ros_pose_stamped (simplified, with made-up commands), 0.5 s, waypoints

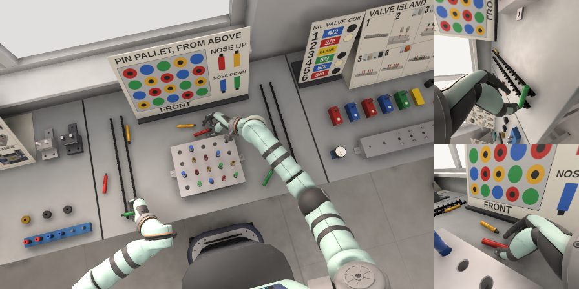R 580 -25 19, -11 70 -70, 99 14 -2, 14, tips 13 21 104, 13 58 105, 5 37 62. L 353 277 49, 2 62 -79, -100 4 0, 14, tips 13 -21 104, 13 -58 105, 6 -37 62. Base. Camera 240 21 1088, 25 -6 -97, -24 -97 0
right_pose: {position: {x: 0.5802, y: -0.0251, z: 0.0192}, orientation: {x: -0.609, y: -0.694, z: -0.246, w: 0.296}}
right_gripper: {position: 0.0137}
right_thumb: {thumb_x: 0.0126, thumb_y: 0.0212, thumb_z: 0.1041}
right_index: {index_x: 0.0125, index_y: 0.0582, index_z: 0.1050}
right_middle: {middle_x: 0.0049, middle_y: 0.0367, middle_z: 0.0620}
left_pose: {position: {x: 0.3528, y: 0.2768, z: 0.0488}, orientation: {x: -0.656, y: 0.680, z: 0.228, w: 0.235}}
left_gripper: {position: 0.0141}
left_thumb: {thumb_x: 0.0129, thumb_y: -0.0208, thumb_z: 0.1042}
left_index: {index_x: 0.0132, index_y: -0.0581, index_z: 0.1049}
left_middle: {middle_x: 0.0056, middle_y: -0.0368, middle_z: 0.0618}
base: {forward: 0.0000, left: 0.0000, turn_left: 0.000}

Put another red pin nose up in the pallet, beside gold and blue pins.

right_pose: {position: {x: 0.5802, y: -0.0251, z: 0.0092}, orientation: {x: -0.610, y: -0.694, z: -0.246, w: 0.295}}
right_gripper: {position: 0.0053}
right_thumb: {thumb_x: 0.0127, thumb_y: 0.0271, thumb_z: 0.1041}
right_index: {index_x: 0.0127, index_y: 0.0518, index_z: 0.1051}
right_middle: {middle_x: 0.0057, middle_y: 0.0359, middle_z: 0.0616}
left_pose: {position: {x: 0.3521, y: 0.2769, z: 0.0490}, orientation: {x: -0.656, y: 0.680, z: 0.228, w: 0.235}}
left_gripper: {position: 0.0147}
left_thumb: {thumb_x: 0.0130, thumb_y: -0.0206, thumb_z: 0.1042}
left_middle: {middle_x: 0.0056, middle_y: -0.0368, middle_z: 0.0619}
base: {forward: 0.0001, left: 0.0000, turn_left: 0.000}
